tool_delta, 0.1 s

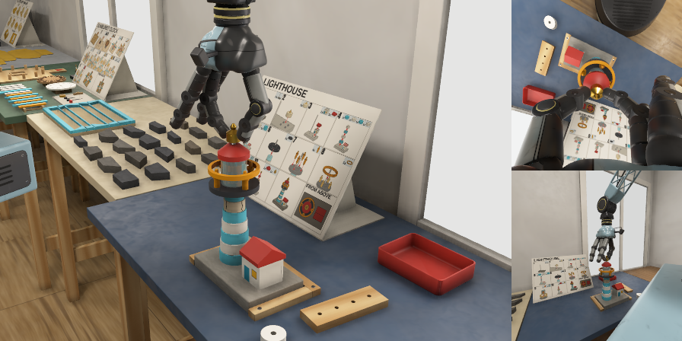R -39 289 934, 0 100 1, -82 -1 57, 19, tips 0 -23 175, 30 106 172, 0 20 178, -30 95 177. Camera 576, 0 37 93, 100 0 0

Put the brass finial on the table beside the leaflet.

R500500498501500464485t500520492i500502499m500469485r500500500
